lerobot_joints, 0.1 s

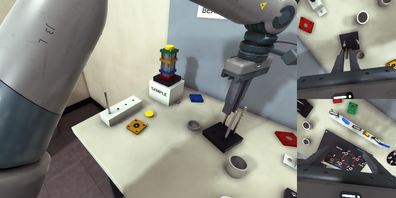R joints 6 134 21 117 141 -90 34, 365 -374 239, 0 0 -100, 0 -100 0, 128. L joints 136 -1 -125 85 -37 70 110, 566 -66 108, 0 0 -100, -76 64 0, 17. Torso joints 513. Base. Head 23 35. Camera 135 32 396, 76 32 -57, 39 -92 0
{"right_j1.pos": 5.8, "right_j2.pos": 133.6, "right_j3.pos": 21.3, "right_j4.pos": 117.2, "right_j5.pos": 140.5, "right_j6.pos": -90.1, "right_j7.pos": 33.6, "right_grip.pos": 100, "left_j1.pos": 135.5, "left_j2.pos": -0.7, "left_j3.pos": -125.3, "left_j4.pos": 84.8, "left_j5.pos": -37.3, "left_j6.pos": 69.5, "left_j7.pos": 110.1, "left_grip.pos": 13, "t1.pos": 513.4, "forward.pos": 0.0, "left.pos": 0.0, "turn_left.pos": 0.0, "pan.pos": 23.0, "tilt.pos": 34.7}

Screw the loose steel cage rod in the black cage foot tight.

{"right_j1.pos": 5.8, "right_j2.pos": 133.5, "right_j3.pos": 21.3, "right_j4.pos": 117.2, "right_j5.pos": 140.5, "right_j6.pos": -90.1, "right_j7.pos": 33.6, "right_grip.pos": 100, "left_j1.pos": 139.5, "left_j2.pos": -3.9, "left_j3.pos": -132.1, "left_j4.pos": 84.7, "left_j5.pos": -29.4, "left_j6.pos": 66.2, "left_j7.pos": 136.7, "left_grip.pos": 13, "t1.pos": 513.4, "forward.pos": 0.1, "left.pos": -0.1, "turn_left.pos": 0.0, "pan.pos": 23.0, "tilt.pos": 34.7}
